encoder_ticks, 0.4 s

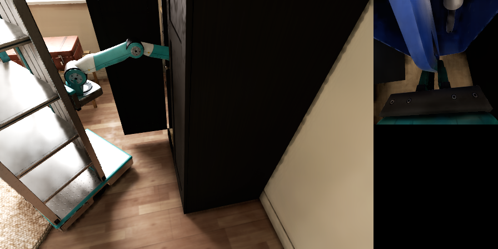R joints 38 66 50 6 21 2, 811 -602 728, 47 -47 -75, 71 71 0, 12. Torso joints 472. Camera -285 -1171 1452, 61 38 -69, 54 -84 2
2478,2801,2616,2118,2292,2075,12,472

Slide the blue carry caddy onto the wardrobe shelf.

2478,2851,2568,2123,2177,2076,44,472
